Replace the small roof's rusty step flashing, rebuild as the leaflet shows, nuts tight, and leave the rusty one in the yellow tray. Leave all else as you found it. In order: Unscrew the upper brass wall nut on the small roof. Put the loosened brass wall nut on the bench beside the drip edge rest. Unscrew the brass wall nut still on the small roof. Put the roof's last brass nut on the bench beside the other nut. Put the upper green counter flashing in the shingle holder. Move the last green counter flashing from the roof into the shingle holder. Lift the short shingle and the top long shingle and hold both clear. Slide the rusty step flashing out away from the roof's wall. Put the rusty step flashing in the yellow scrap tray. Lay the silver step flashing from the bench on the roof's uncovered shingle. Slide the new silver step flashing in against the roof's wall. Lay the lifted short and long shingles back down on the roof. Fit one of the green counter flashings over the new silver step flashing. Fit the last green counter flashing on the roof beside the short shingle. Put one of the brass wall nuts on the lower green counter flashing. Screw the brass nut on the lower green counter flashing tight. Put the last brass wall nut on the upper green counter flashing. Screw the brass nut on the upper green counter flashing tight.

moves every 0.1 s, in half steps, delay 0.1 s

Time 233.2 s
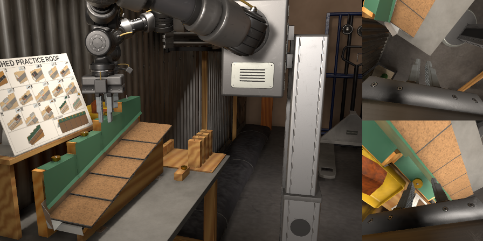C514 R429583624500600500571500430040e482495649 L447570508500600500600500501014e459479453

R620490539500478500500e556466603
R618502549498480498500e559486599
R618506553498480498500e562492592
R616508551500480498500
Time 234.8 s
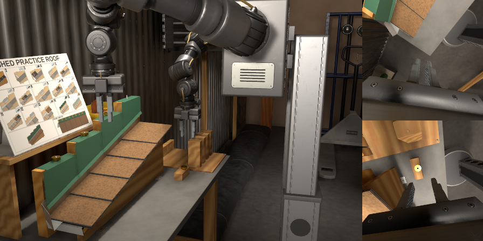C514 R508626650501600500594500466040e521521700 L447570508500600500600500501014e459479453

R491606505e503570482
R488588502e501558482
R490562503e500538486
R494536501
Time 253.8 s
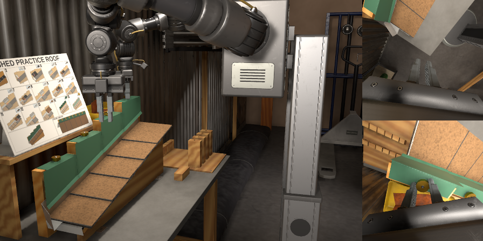C514 R439581665500600500526500404032e496494676 L447570509500600500600500501014e459479453

hold
hold
hold
R502498502
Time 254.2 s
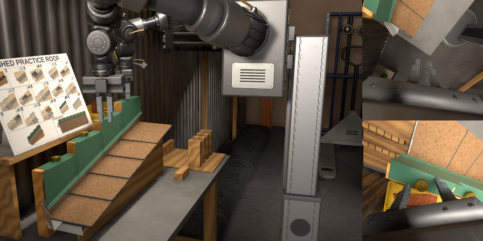C514 R439581664500600500525500403060e496494676 L447570508500600500600500501014e459479453

R502488500
R502476498
R517460494500494500500e515456506
R538450489500486500500e532438519
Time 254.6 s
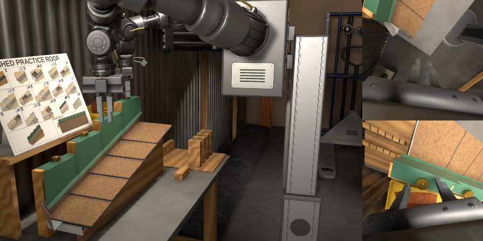C514 R440578664500600500526500403060e497492676 L447570508500600500600500501014e459479453

R570450480500478500500
R597458471500470500500
R607460471500464500500e566454548
R607462471498464500500e564448535
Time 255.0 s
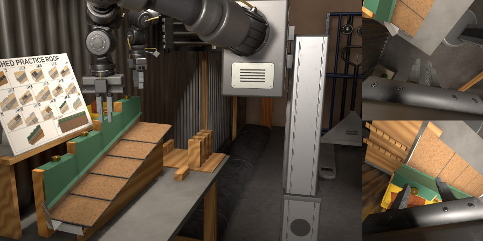C514 R456568659499600501543501410060e507481684 L447570508500600500600500501014e459479453

R595466471498470498500e555458528
R576472476500476498500
R551482483500482498500
R530490490500488498500
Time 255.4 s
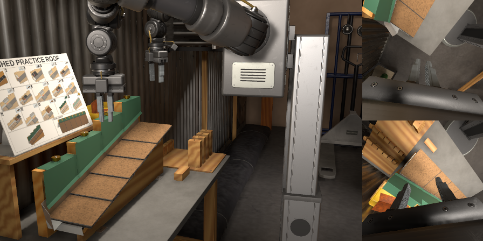C514 R475561654499600501561501421060e519472690 L447570508500600500600500501014e459479453

R515496496
hold
hold
hold
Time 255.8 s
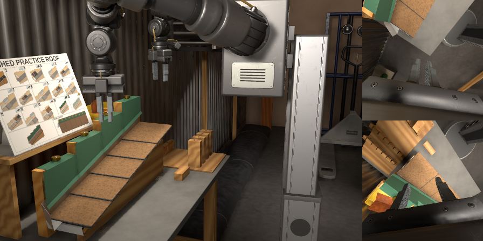C514 R478560653500600501564501423060e521471691 L447570508500600500600500501014e459479453

hold
hold
hold
hold
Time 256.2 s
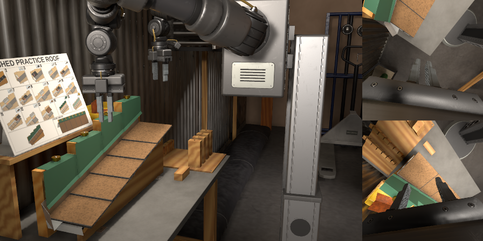C514 R478560653500600501564500423060e521471691 L447570508500600500600500501014e459479453

hold
hold
hold
hold
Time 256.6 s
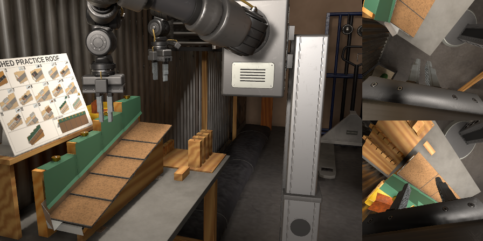C514 R478560653500600501564500423060e521471691 L447570508500600500600500501014e459479453

done
